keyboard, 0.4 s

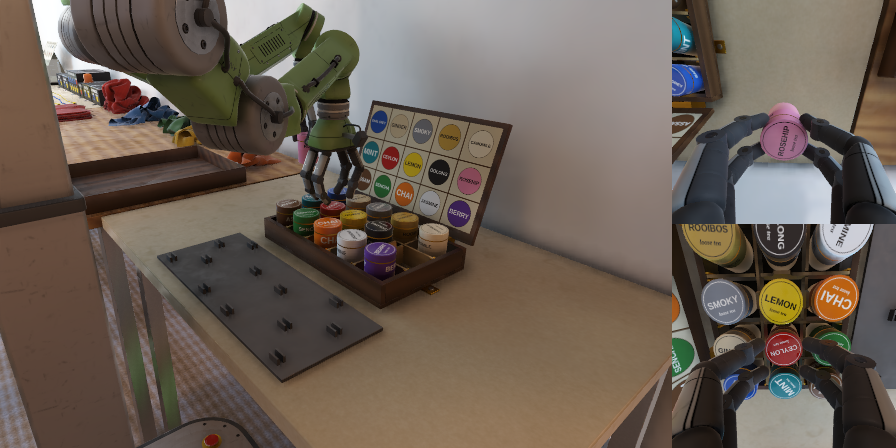R -3 304 873, 0 100 0, -77 0 -63, 40, tips 19 -28 146, 18 28 146, -18 26 146, -18 -26 147. L -67 252 1140, 1 100 1, -63 0 77, 32, tips 19 24 146, 18 -24 146, -18 -26 146, -18 26 146. Base. Camera 1189, 0 39 92, 100 -1 0

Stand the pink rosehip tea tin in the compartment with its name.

R> d65 r4 s50 thumb 0 -1 0 index 0 1 0 middle 0 3 0 ring 0 -2 0 L> d20 r1 s94 x15
